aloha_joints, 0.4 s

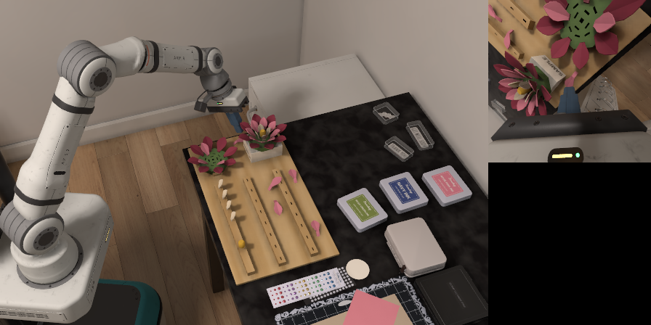R joints -50 31 94 -29 51 0, 504 403 48, 37 -15 -92, -85 34 -40, 0. Torso joints 290. Base. Camera 642 -741 1258, -7 64 -76, 100 9 -2
[-0.879, 0.545, 1.632, -0.509, 0.896, 0.001, 0.00, 0.290, 0.000, 0.000, 0.000]

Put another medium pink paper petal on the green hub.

[-0.842, 0.508, 1.610, -0.252, 0.964, 0.084, 0.18, 0.290, 0.000, 0.000, 0.000]
